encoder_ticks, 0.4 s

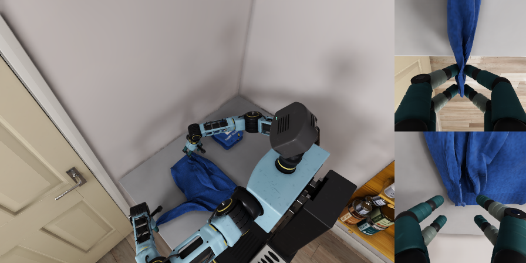R joints 67 7 -81 65 57 -82 -32, 551 -6 79, 18 -4 -98, -1 100 -4, 48, tips 18 -32 131, 19 32 131, -19 31 131, -19 -31 131. L joints 32 88 -59 106 79 -64 20, 370 441 55, 0 0 -100, -100 1 0, 1, tips 18 11 129, 19 -7 128, -19 -8 129, -19 8 129. Torso joints 746. Base. Camera -25 480 1146, 48 -44 -76, -69 -72 -2
2810,2124,1125,2788,2696,1116,1682,48,18,-32,131,19,32,131,-19,31,131,-19,-31,131,2414,3044,1372,3257,2952,1317,2276,1,18,11,129,19,-7,128,-19,-8,129,-19,8,129,746,0,0,2048

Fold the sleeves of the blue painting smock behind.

2827,2172,1143,2860,2711,1077,1689,50,18,-33,131,19,33,131,-19,33,131,-19,-33,131,2429,3061,1389,3292,2964,1285,2254,0,18,-7,120,19,18,113,-19,17,113,-19,-17,113,746,0,0,2048
